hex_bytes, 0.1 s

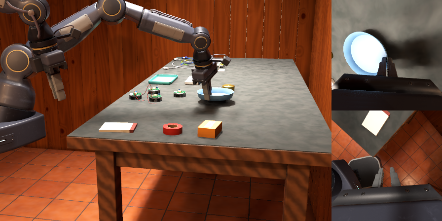R -286 243 1062, 16 98 12, 59 0 -81, 17. L 151 347 1467, 16 96 24, -51 29 -81, 4. Camera 384, 0 26 96, 100 1 0

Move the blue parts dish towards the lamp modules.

800800800800800800D787D29197948067D375FFFF
